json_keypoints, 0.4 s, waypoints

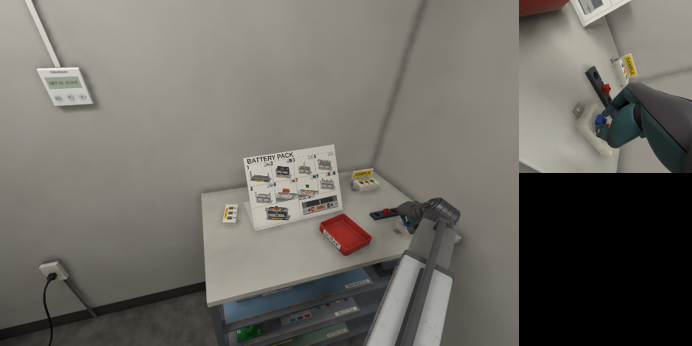R 513 -575 45, 5 -45 -89, 100 3 4, 0, tips 15 34 122, 16 64 123, 7 32 70, -8 29 64, -17 31 57. Base. Camera 40 148 679, 82 -20 -53, -23 -97 0
{"arm": {"points": [507.2, -520.9, 151.6, 502.6, -575.2, 44.2, 522.6, -574.6, 44.9], "thumb": [15.0, 33.5, 121.8], "index": [15.5, 64.4, 122.5], "middle": [7.0, 31.8, 70.1], "ring": [-8.0, 28.8, 64.5], "little": [-17.1, 31.2, 56.6]}, "base": [0.0, 0.0, 0.000]}

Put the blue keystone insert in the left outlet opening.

{"arm": {"points": [507.1, -521.5, 158.5, 500.8, -575.9, 51.1, 524.3, -575.2, 51.9], "thumb": [14.9, 29.7, 121.9], "index": [15.4, 68.6, 122.7], "middle": [7.0, 31.8, 69.9], "ring": [-8.3, 28.8, 62.8], "little": [-16.6, 31.2, 57.3]}, "base": [0.0, 0.1, 0.000]}
